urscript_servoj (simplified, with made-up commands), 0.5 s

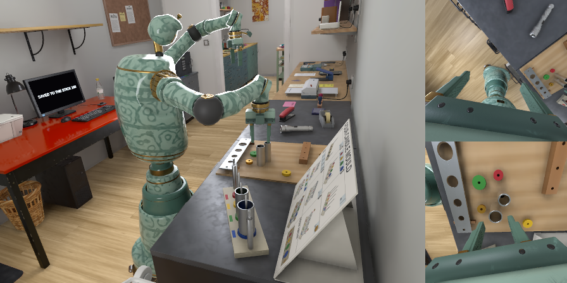R joints 77 77 -70 118 124 -114 12, 400 -377 126, -2 -1 -100, 91 -41 -1, 50. L joints 135 24 -102 86 164 -120 101, 474 111 368, 0 0 -100, 0 -100 0, 110. Torso joints 312. Base. Camera -3 -1360 569, 19 90 -38, 97 -24 -8
right: servoj([1.3434, 1.3429, -1.2142, 2.0649, 2.1574, -1.9889, 0.2153])
right: rq_move(139)
left: servoj([2.3598, 0.4249, -1.7747, 1.4976, 2.8600, -2.0908, 1.7600])
left: rq_move(0)
set_torso([0.312])
set_base([0.000, 0.000, 0.0000])

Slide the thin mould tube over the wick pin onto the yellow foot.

right: servoj([1.2968, 1.3244, -1.2012, 2.0596, 2.1072, -1.9500, 0.2048])
left: servoj([2.3556, 0.4258, -1.7744, 1.4996, 2.8561, -2.0876, 1.7591])
set_torso([0.314])
